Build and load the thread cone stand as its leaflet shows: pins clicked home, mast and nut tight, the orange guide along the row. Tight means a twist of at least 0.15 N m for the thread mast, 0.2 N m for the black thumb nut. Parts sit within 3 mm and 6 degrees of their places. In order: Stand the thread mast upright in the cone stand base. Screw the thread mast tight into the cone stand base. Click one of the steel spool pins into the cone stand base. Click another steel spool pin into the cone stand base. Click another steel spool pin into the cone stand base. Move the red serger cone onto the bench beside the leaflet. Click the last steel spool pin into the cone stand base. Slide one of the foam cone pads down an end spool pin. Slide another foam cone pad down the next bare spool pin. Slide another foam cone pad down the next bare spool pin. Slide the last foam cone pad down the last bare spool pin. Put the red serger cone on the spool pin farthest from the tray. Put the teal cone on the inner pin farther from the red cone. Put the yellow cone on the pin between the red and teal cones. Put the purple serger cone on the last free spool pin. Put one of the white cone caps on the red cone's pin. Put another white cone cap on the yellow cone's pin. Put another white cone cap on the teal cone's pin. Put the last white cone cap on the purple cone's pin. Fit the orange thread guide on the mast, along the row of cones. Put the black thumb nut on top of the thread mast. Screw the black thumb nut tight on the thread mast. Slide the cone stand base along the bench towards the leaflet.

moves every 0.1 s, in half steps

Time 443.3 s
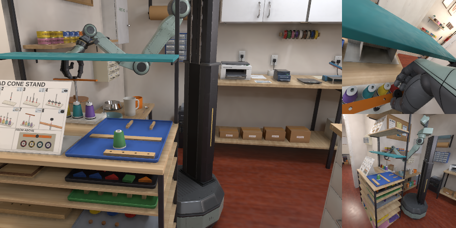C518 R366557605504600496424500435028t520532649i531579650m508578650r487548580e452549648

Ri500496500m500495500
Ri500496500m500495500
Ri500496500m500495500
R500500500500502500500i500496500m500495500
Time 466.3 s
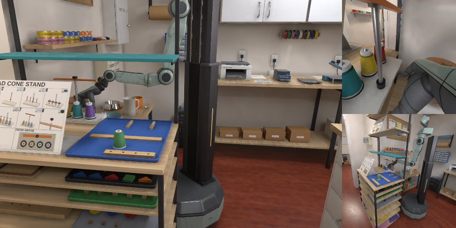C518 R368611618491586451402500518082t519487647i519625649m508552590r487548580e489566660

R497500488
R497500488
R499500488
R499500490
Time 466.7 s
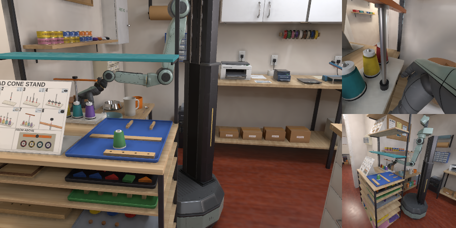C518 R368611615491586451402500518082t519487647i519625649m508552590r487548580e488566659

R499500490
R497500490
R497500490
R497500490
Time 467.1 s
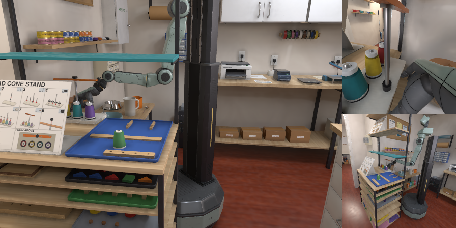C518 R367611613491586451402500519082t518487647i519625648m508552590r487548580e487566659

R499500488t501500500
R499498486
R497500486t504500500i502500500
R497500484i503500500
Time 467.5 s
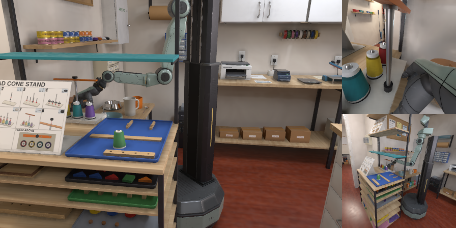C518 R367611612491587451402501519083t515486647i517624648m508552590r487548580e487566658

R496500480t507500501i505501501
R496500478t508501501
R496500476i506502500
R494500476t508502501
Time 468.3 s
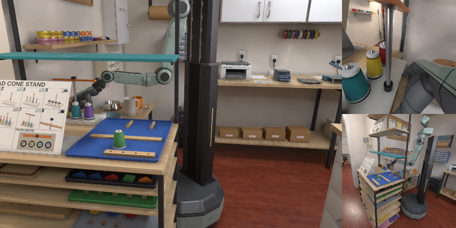C518 R367611610491587451402501519083t515487647i518626648m508552590r487548580e486565657

Rt513501500i508500501
Rt513501500
Rt514502500
Rt515503501i507499501
Rt513503501
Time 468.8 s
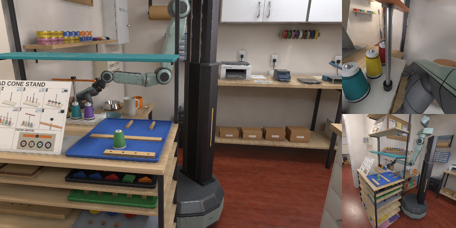C518 R367611610492587451402501518083t516488647i520627648m508552590r487548580e485565657

Ri506498501
hold
Rt510503501i506497502
Rt508503501
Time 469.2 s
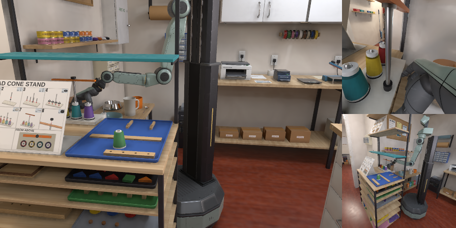C518 R367611610491587451402501519082t516488647i520627648m508552590r487548580e485565657

Rt511503501i506496502
Rt504504501
R497498484498498502500t509503501
R495498492494496502500t507503501i506496502
R496500500488494503500i506496502
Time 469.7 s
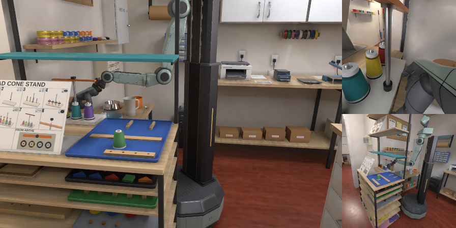C518 R367611610491587451402501519082t516488647i520626648m508552590r487548580e485565657

R496502504486492503500t507503501
R497504508486492503500t500503500
R496512504t503502500i504497501
R498522500496498502500t500498500
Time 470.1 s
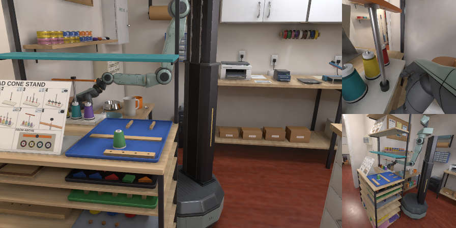C518 R366612611491581443401500515077t520492647i523623649m508552590r487548580e486566659

R500522494t500496501
R499518492t496496500i501498500
R497510490t500498500i500497501
R499504486t500499500i500497501
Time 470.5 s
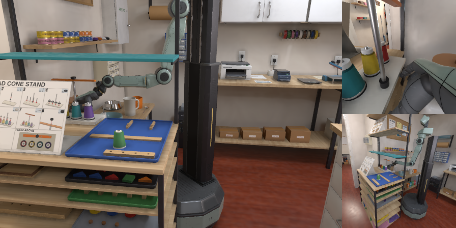C518 R366616611491581442401500516081t519488648i523622649m508552590r487548580e486566659

R499498486i499496501
R499494488i499495501
R499492490i500495501
R499490492500496500500t501500500i501495501
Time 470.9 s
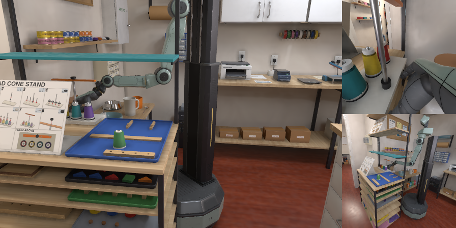C518 R365616609491581442401500516080t518487647i519620649m508552590r487548580e485565659

R499488492i502494502
R499486492t503500500i504494502
R501486488i505493502
R501488484t505500500
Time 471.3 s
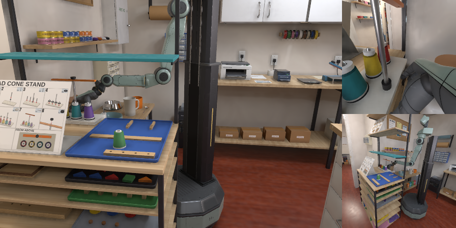C518 R365615609492581442401501515080t516487647i517619649m508552590r487548580e485565658

R499488482t506500501i506492503
R498488480t507500501i507492503
Rt509500501i508491503
R501490484t511500501
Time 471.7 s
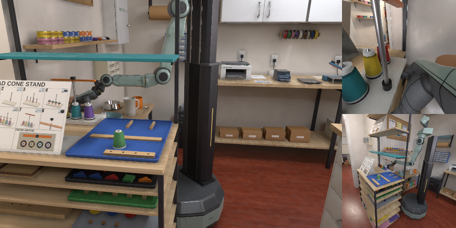C518 R365615608492581443401501515079t514487647i517618650m508552590r487548580e484565658

R501490482t512500501i509492503
Rt513500501
hold
R503490482t514501501i509492503
R503492488t515501501i510492502
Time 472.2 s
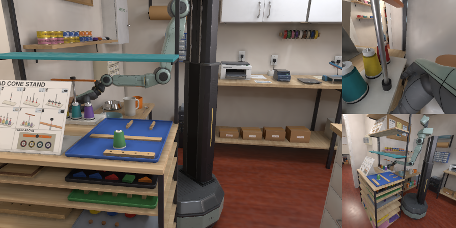C518 R365615609492582443401501515079t515487647i518619650m508552590r487548580e484565658

R504492496i510493502
R502494502t514500500i509495501
R502494504t505506502i502500501
R502492506496498502500t499509501i498502498
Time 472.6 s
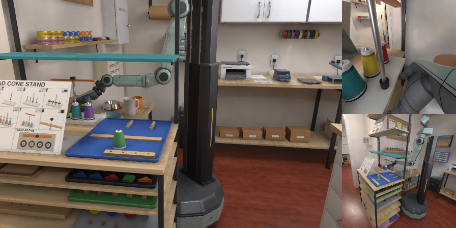C518 R365615610492581442401501515076t523488648i523613652m508552590r487548580e485565659

R503488508494500502500t497512501i497499498
R501482508490500503500t497512500i497496498
R500478506488500501500t498511499i498492499
R498476504488500501500t499510500i499491500
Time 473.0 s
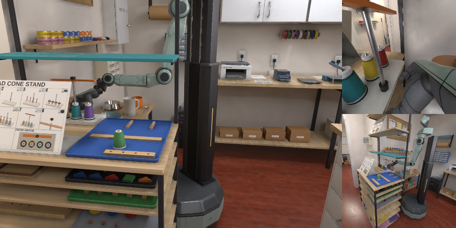C518 R366611611491577437401500515058t520504649i519608650m508552590r487548580e487566660

R500478502488500503500t500510500i500490500
R500482496490500503500t500511500i500490500
R499488492494500500500t500510500i500489500
R499492488t500510500i500489500
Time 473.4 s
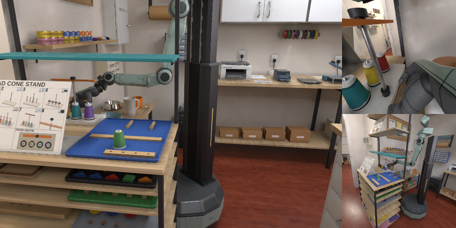C518 R366607611490572432401500515038t519517649i519595650m508552590r487548580e487566660

R499496488498498500500t500509500i500489500
R499498488t500508500i500495500
R499500486t500502500i500496500
R499498486t500503500
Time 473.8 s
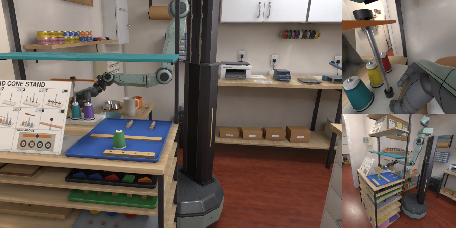C518 R365606608490572431401500514025t519526649i519587650m508552590r487548580e486566660

R499498490t501510498i502487498m500500498r500500498
R500498494t500501500i500499500m500501500r499500500
Rt500499500m500500501r500500501
Rr500500501
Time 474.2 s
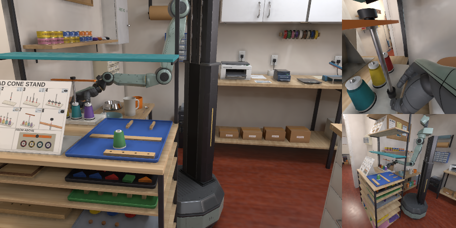C518 R365606606490572431401500514020t519529648i520583650m508553589r486548580e486566660

hold
hold
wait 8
R497502490
R497504482
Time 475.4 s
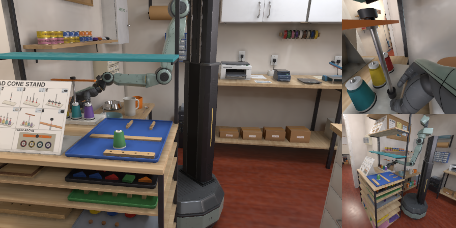C518 R365606606490572431401500514021t519528648i520584650m508552590r486548580e486566659

R496506478
R496506480
R497504488
R500504496t499499500
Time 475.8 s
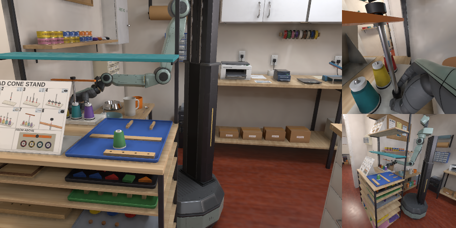C518 R364607602490572431401500514021t520528648i520584650m508552590r486548580e484565658

hold
Rt499501500i500498500
Rt499504500i500495500
hold
Rt499504500i501494500
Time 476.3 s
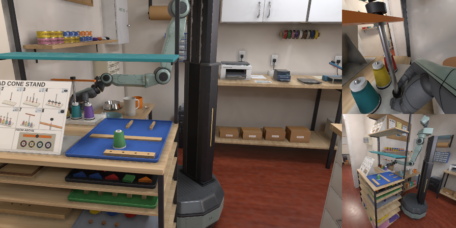C518 R364607602490572431401500514017t521531649i520580650m508552590r486548580e484565658

Rt499504500i501494500
Ri501494500
Rt498504500i500495500
Rt498500500i500495500
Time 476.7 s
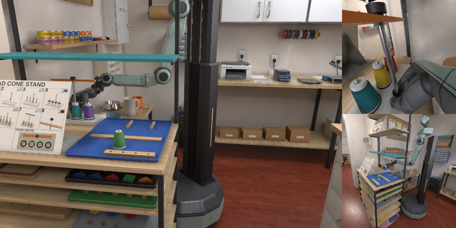C518 R364607602490572431401500514012t521532649i521574651m508552590r486548580e484565658

Rt499505499i501494499m500500499
Rt500518495i503483494m500500497r500500497
Rt502530490i505473488m500499496r500500496
Rt502533488i505470486m500500496
Rt502533488i505470486m500500496r500500496
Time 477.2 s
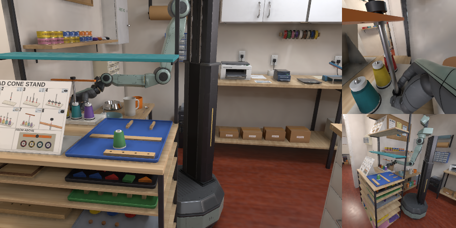C518 R364607602490572431401500514008t522535648i523571650m508552587r486548577e484565658

Rt501532488m500500496
Rm500500496r500500497
Rm500500496r500501497
hold
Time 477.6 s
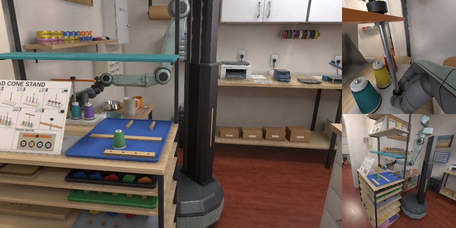C518 R364607601490572431401500514008t521535648i521571650m508552581r486549572e484565658

Rm500500496r500501497
R502498502
R500496502m500501497r500501497
R500492502
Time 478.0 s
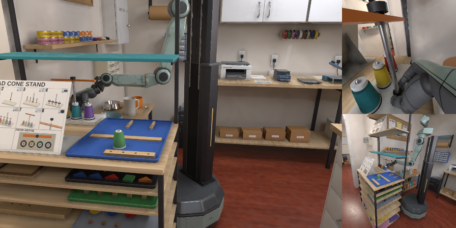C518 R364607601490572431401500514008t521535648i521571650m508552577r486550569e484565658

R500488504t501529490i505473488m500502499r500502498
R500486504t502530489i505471487
R500484504t503532488i506470486
hold
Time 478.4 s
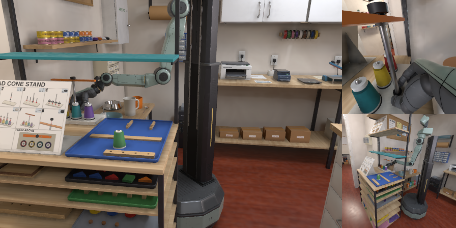C518 R364607601491572431401501514008t520536648i525572650m508554576r486552567e485565658

R498484504i504469486
hold
hold
R500482506
R500478506t506531489
